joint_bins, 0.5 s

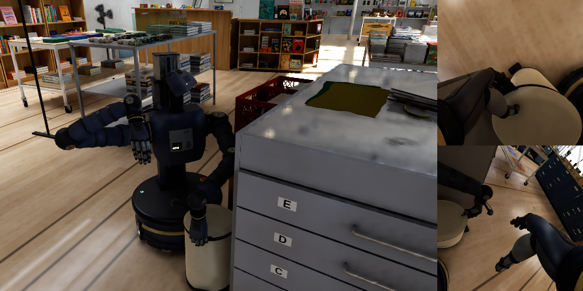R joints 116 65 -64 134 -82 105 -111, 361 -230 716, 0 0 -100, 100 0 0, 96, tips 15 -12 123, 21 106 124, 4 106 125, -13 107 122, -28 104 102. L joints 82 -8 -97 47 90 -88 19, 519 -52 378, -57 43 -70, -57 42 71, 46, tips 15 -16 124, 21 -78 126, 4 -77 126, -13 -78 121, -27 -80 109. Torso joints 194. Camera 1581 -427 1310, -83 36 -42, 39 92 1

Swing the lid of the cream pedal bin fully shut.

128 128 128 128 128 128 128 255 128 128 128 128 128 128 128 128 128 128 128 128 128 128 128 119 128 140 124 115 125 124 121 128 128 128 128 128 127 128 128 128 128 128 128 128 128 128 128
